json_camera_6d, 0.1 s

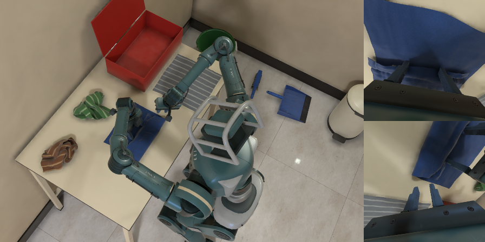R -94 -51 1923, -32 29 90, -94 5 -34, 27. L -217 46 1931, 15 56 81, 50 -75 43, 76. Base. Camera 1758, 7 -47 -88
{"right": {"position": [-0.094, -0.051, 1.923], "rotation": [0.142, 0.955, -0.260, -0.938, 0.046, -0.343], "gripper": 0.027}, "left": {"position": [-0.217, 0.046, 1.931], "rotation": [-0.853, -0.341, 0.395, 0.499, -0.753, 0.429], "gripper": 0.076}, "base": [0.000, 0.000, 0.000]}

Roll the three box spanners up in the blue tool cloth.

{"right": {"position": [-0.094, -0.061, 1.928], "rotation": [0.024, 0.941, -0.336, -0.963, -0.069, -0.260], "gripper": 0.030}, "left": {"position": [-0.217, 0.046, 1.931], "rotation": [-0.853, -0.340, 0.396, 0.499, -0.753, 0.429], "gripper": 0.076}, "base": [0.000, 0.000, 0.000]}
